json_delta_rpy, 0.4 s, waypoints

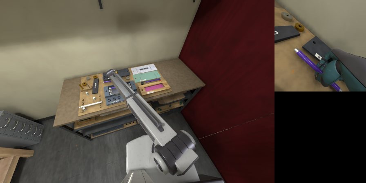R 821 394 860, -1 -1 -100, 98 21 -1, 11, tips 16 35 121, 23 62 122, 6 60 123, -8 29 69, -16 30 59. Base. Camera 28 166 1658, 60 -6 -80, -9 -100 0

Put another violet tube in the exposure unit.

{"arm": {"position": {"x": -42.5, "y": -25.4, "z": 49.8}, "rotation": {"roll": -1.9, "pitch": 8.2, "yaw": -0.1}, "grip": 0.00, "thumb": {"thumb_x": 0.0, "thumb_y": 15.0, "thumb_z": -6.0}, "index": {"index_x": -1.2, "index_y": -6.4, "index_z": -1.7}, "middle": {"middle_x": -0.3, "middle_y": -8.6, "middle_z": -3.5}, "ring": {"ring_x": 0.0, "ring_y": -0.2, "ring_z": -4.6}, "little": {"little_x": 0.0, "little_y": 0.0, "little_z": -1.6}}, "base": {"forward": 0.0, "left": -0.3, "turn_left": 0.0}}
